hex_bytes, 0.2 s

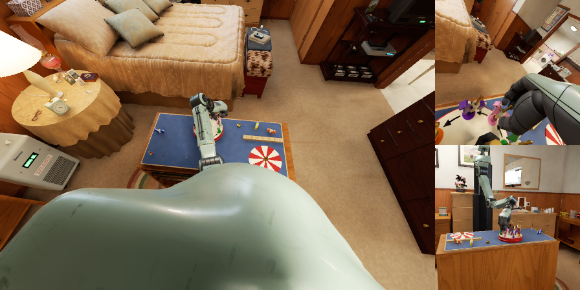R 12 754 628, 7 100 1, 80 -6 59, 27, tips 19 33 149, 30 78 150, 8 79 150, -14 48 79. Base. Head 21 62. Camera 1636, 0 88 48, 100 0 0

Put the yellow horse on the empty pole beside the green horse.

7EA81A6A07FB80681AC2F80080080080180E80080080C7F4800800800800800800800800
